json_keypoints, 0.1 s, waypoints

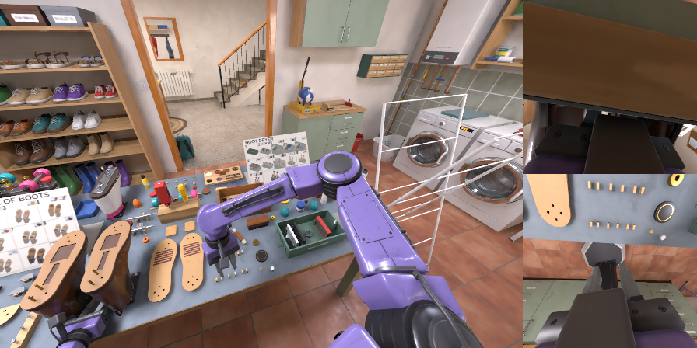R 431 -95 157, -17 -1 -98, 4 -100 0, 34. L 616 307 21, 91 -20 -37, 22 98 0, 26. Base. Camera 125 -44 744, 69 -41 -59, -50 -86 0
{"right": {"points": [451.8, -94.2, 275.6, 429.9, -68.0, 157.4, 432.2, -122.4, 157.4]}, "left": {"points": [507.5, 331.5, 66.0, 621.2, 329.9, 21.3, 611.3, 284.9, 21.4]}, "base": [0.0, 0.0, 0.000]}

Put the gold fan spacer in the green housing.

{"right": {"points": [451.6, -94.7, 275.8, 430.1, -68.3, 157.5, 432.4, -122.6, 157.5]}, "left": {"points": [512.8, 331.2, 65.0, 626.9, 329.6, 21.3, 616.9, 284.7, 21.0]}, "base": [-0.2, 0.0, 0.000]}
